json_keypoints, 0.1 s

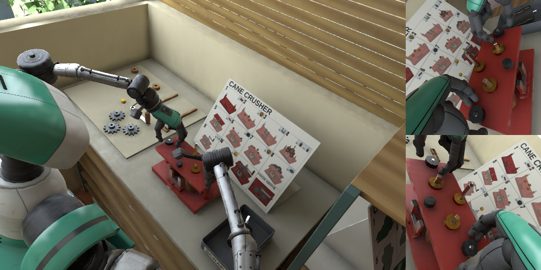R 491 -178 134, -2 -1 -100, 86 51 -2, 45, tips 15 17 125, 24 76 125, 6 77 126, -10 40 63, -22 40 57. L 513 29 133, -2 0 -100, -58 81 1, 45, tips 15 -17 124, 23 -77 125, 7 -76 125, -10 -40 63, -22 -40 57. Base. Camera 9 -489 846, 59 44 -68, 66 -74 9
{"right": {"points": [492.4, -176.7, 254.1, 462.8, -194.8, 134.8, 518.3, -161.7, 133.5], "thumb": [15.1, 16.7, 124.6], "index": [23.6, 75.9, 125.3], "middle": [6.1, 76.7, 125.6], "ring": [-10.3, 40.2, 62.7], "little": [-21.6, 39.5, 56.7]}, "left": {"points": [515.4, 29.7, 253.1, 494.5, 55.6, 133.3, 532.3, 3.0, 132.9], "thumb": [15.1, -16.8, 124.5], "index": [23.4, -76.6, 125.4], "middle": [6.8, -76.5, 125.2], "ring": [-9.8, -40.2, 63.3], "little": [-21.8, -39.6, 56.5]}, "base": [0.0, 0.0, 0.000]}

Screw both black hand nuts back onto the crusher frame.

{"right": {"points": [491.9, -178.2, 254.8, 472.7, -205.0, 134.9, 509.2, -151.2, 134.7], "thumb": [15.3, 16.9, 124.6], "index": [23.5, 76.0, 125.3], "middle": [6.0, 76.8, 125.6], "ring": [-10.3, 40.2, 64.8], "little": [-21.5, 39.1, 58.4]}, "left": {"points": [515.7, 29.5, 252.7, 485.3, 45.1, 133.2, 541.9, 13.4, 132.2], "thumb": [15.2, -16.4, 124.7], "index": [23.4, -76.8, 125.4], "middle": [6.8, -76.6, 125.2], "ring": [-9.8, -40.2, 65.3], "little": [-21.4, -39.6, 57.8]}}
